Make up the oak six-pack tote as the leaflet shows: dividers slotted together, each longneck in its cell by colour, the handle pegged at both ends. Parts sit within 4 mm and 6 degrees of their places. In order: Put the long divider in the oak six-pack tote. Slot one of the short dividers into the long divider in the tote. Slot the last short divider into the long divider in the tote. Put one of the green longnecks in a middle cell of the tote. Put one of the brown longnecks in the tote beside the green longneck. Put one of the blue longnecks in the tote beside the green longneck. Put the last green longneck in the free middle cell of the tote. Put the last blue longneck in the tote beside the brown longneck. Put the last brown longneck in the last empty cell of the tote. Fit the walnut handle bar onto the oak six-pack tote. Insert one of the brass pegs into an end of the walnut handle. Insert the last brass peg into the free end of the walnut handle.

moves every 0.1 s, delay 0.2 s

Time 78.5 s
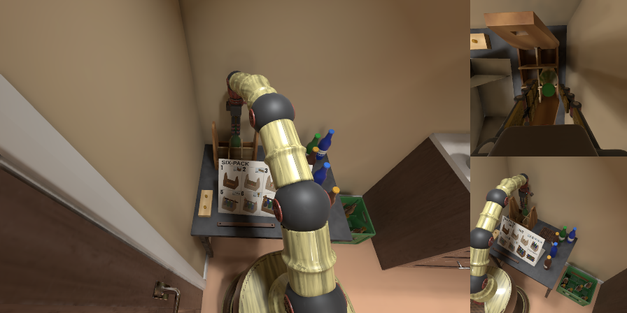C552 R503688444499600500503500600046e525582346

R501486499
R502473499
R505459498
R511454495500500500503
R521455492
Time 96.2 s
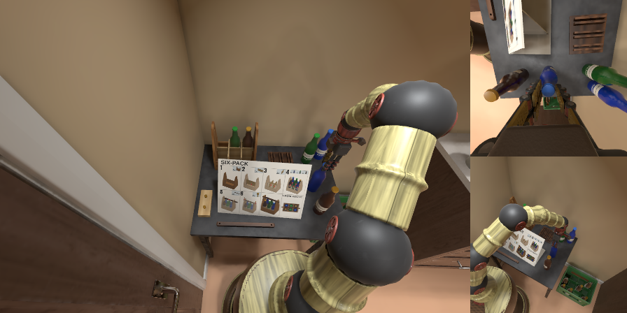C552 R608691387499600499504501600030e574554315

hold
hold
hold
hold
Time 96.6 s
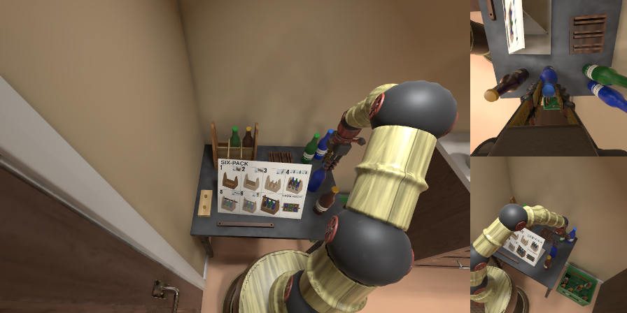C552 R608691387499600500504501600029e574554314

R499485499
R499471499
R500454500
R500443499
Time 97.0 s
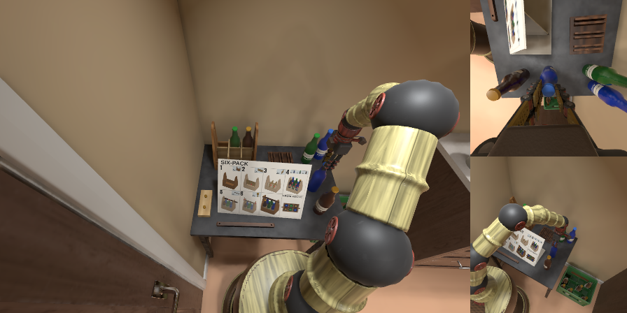C552 R608688387499600499504501600029e573554313

R500438500
R500439500
R499441500
R500440500
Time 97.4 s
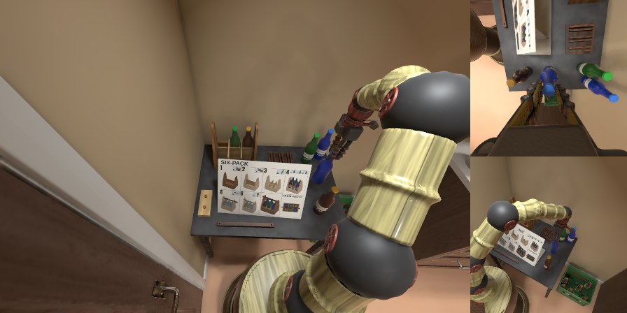C552 R608665387499600499504501600029e570545306

R500439500
R498440500
R492441503
R484445507
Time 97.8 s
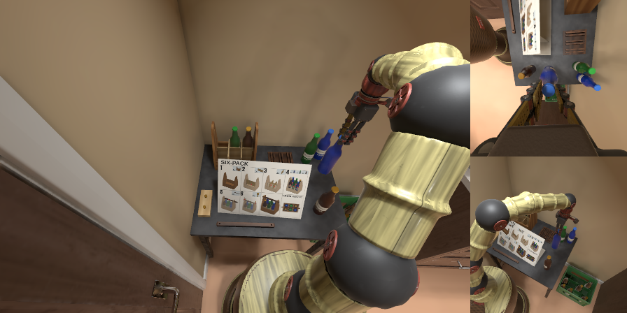C552 R608641387499600499504501600029e566539298

R472453513
R462463518
R454475522
R451483523
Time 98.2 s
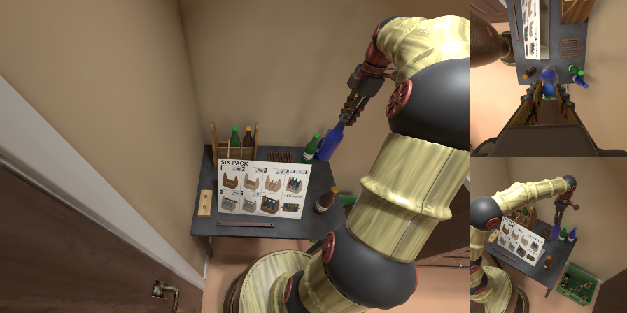C552 R600620392500600499504501600029e562536296

R449488522
R449489521
R448491520
R448491519
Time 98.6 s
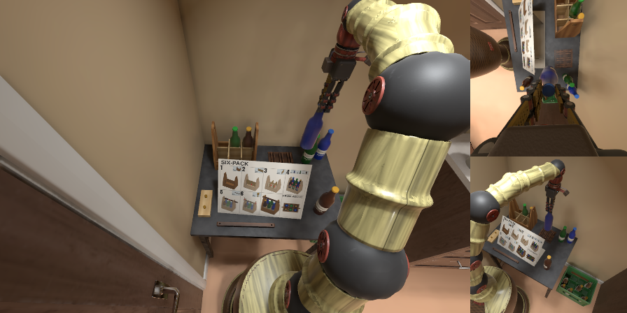C552 R579614402500600499504501600029e556536299

R447492519
R446493518
R446494517
R447494517501499500500
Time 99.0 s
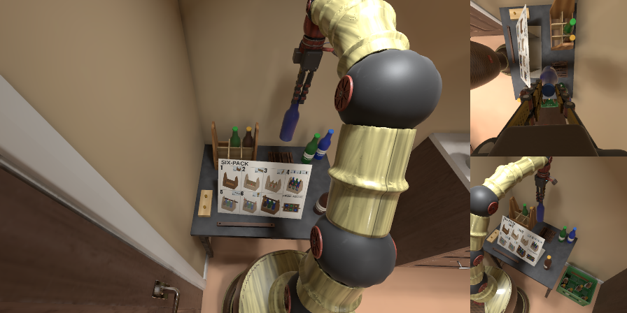C552 R557612411500600499504501600029e550538305

R448494518
R448496519
R449498521
R449499521
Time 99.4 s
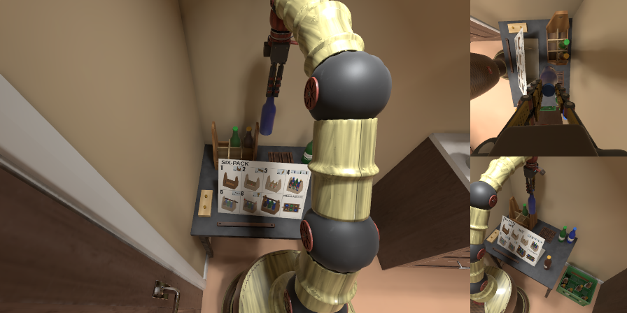C552 R534610419500600499503501600029e542542313

R450500522
R451501523
R454504524
R456507524
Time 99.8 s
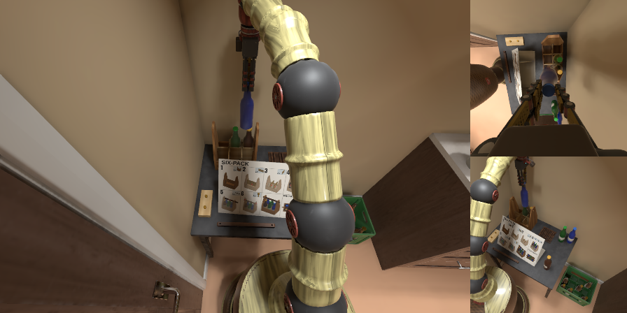C552 R512611429500600499503501600029e533551324

R460516523
R463525520
R472536514
R482544508
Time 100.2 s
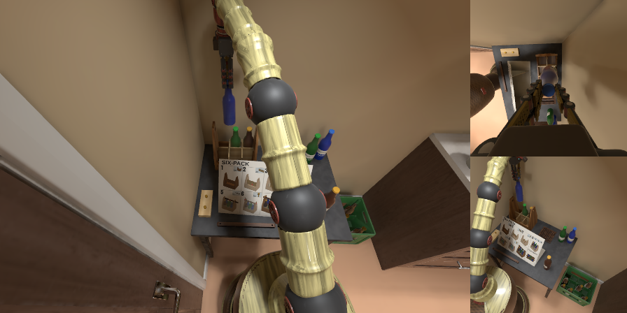C552 R493617440500600499503501600029e522569339

R492549501
R499551497
R503548496
R503543498
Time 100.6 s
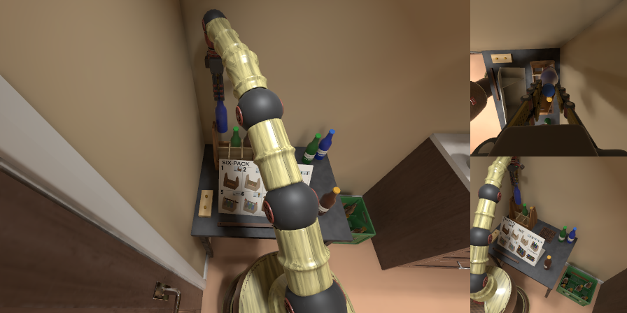C552 R485638444500600500503500600029e517577343

R503531499
R502519498
R502507497
R502501497
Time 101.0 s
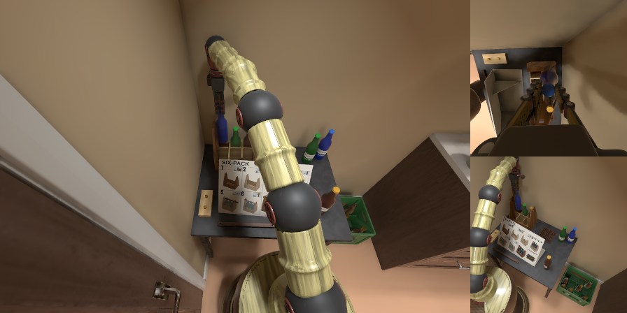C552 R485656444500600500503500600029e517578343

hold
hold
hold
R502497498
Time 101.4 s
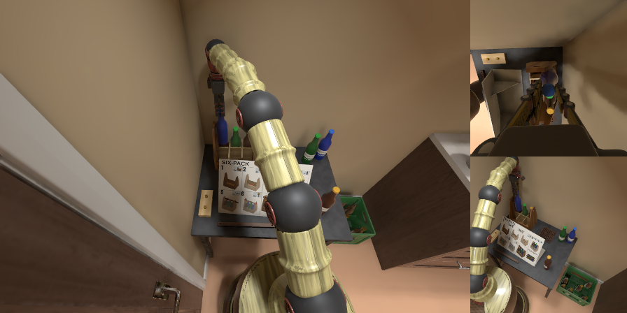C552 R485658444500600500503500600029e517579344

R504496498
R505496498
hold
hold
